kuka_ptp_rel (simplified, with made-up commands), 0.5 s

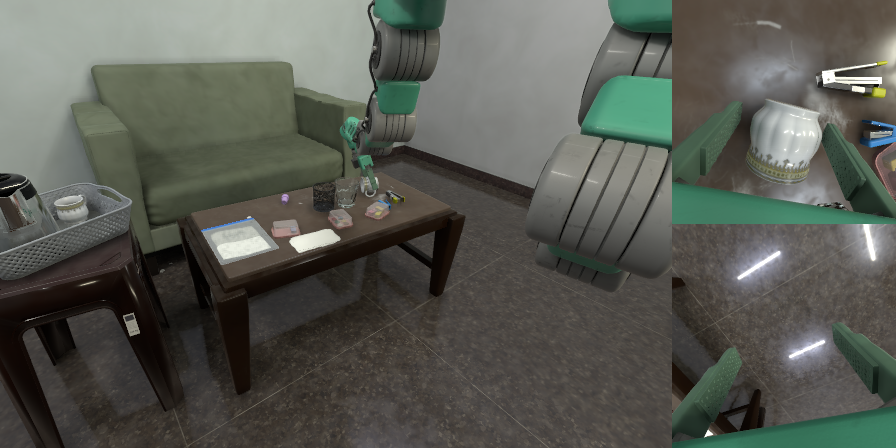R joints -25 -55 94 77 69 -158 95, 319 -84 709, 0 0 -100, 0 -100 0, 104. L joints 73 18 29 38 58 -111 -50, 243 730 482, 34 -20 -92, -22 -97 13, 90. Torso joints 29. Base. Camera -453 -445 1041, 36 79 -49, 92 -40 3

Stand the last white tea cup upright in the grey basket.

R: PTP_REL {A1 0.01, A2 0.09, A3 0.00, A4 -0.08, A5 0.00, A6 0.00, A7 -0.01}
L: PTP_REL {A1 6.46, A2 2.26, A3 -3.84, A4 -3.90, A5 15.90, A6 1.96, A7 -9.66}
